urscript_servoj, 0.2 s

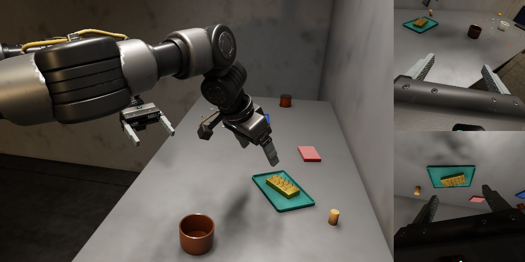R joints 105 38 -105 66 -63 1 116, 739 -387 126, 49 3 -87, -7 100 0, 92. L joints 89 16 -111 91 1 6 -93, 569 -134 95, 12 -93 -33, -99 -13 1, 100. Torso joints 656. Camera 334 -880 472, 40 81 -42, 89 -45 -1
servoj([1.8408, 0.6674, -1.8341, 1.1580, -1.1007, 0.0104, 2.0222]) # right
rq_move(42) # right
servoj([1.5578, 0.2712, -1.9343, 1.5890, 0.0214, 0.1095, -1.6251]) # left
rq_move(24) # left
set_torso([0.656])

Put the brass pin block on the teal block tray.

halt
